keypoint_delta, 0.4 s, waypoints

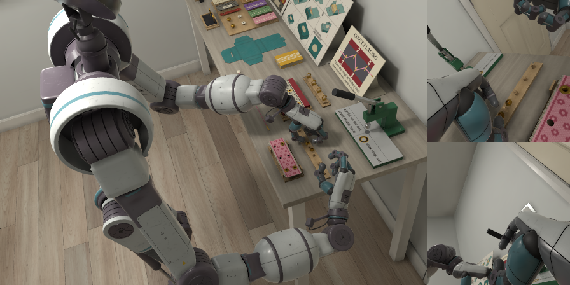R 165 1168 965, -26 2 97, 68 -71 20, 11, tips 24 36 134, 26 80 136, 9 55 92. L 132 1276 1146, 1 100 0, -97 1 25, 11, tips 25 -36 133, 26 -80 135, 8 -54 93. Base. Camera 1293, -12 72 68, 99 17 0

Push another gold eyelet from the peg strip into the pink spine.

R500500500497503500503497501t500500500m500500500 L500511500504500499495500501t500500499i500500500m500500500 B500500500
